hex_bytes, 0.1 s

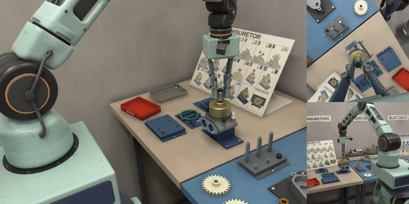R 175 434 880, 0 100 -1, -100 0 -10, 23. Base. Camera 610, -4 46 89, 100 9 0

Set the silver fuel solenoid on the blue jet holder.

8037FB7F28067FE58CE69800800800
